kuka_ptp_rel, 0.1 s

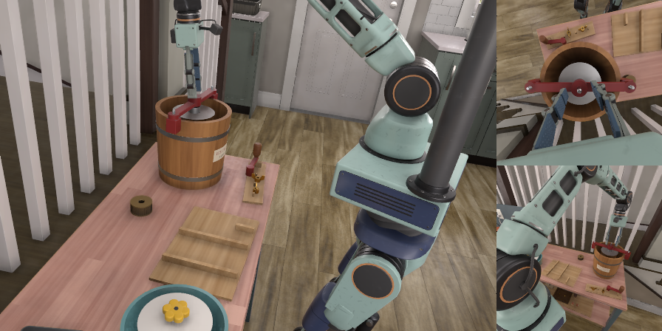R joints -14 49 -26 67 16 75 -37, 614 -15 288, -13 -5 -99, -45 89 1, 56. Torso joints 439. Base. Camera -119 916 685, 43 -77 -47, -84 -54 11

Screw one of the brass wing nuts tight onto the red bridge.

PTP_REL {A1 -0.12, A2 -1.53, A3 -0.17, A4 0.55, A5 -0.48, A6 0.91, A7 -0.08}
